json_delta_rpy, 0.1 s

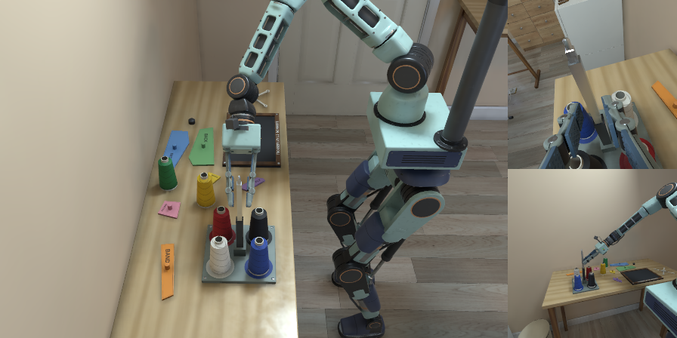R 485 339 197, 0 81 -58, 100 0 0, 30. Base. Camera 446 1174 1057, 1 -74 -67, -100 -1 1

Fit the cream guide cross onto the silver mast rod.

{"arm": {"position": {"x": -0.7, "y": -14.6, "z": 4.6}, "rotation": {"roll": -0.3, "pitch": 0.0, "yaw": -0.5}}}
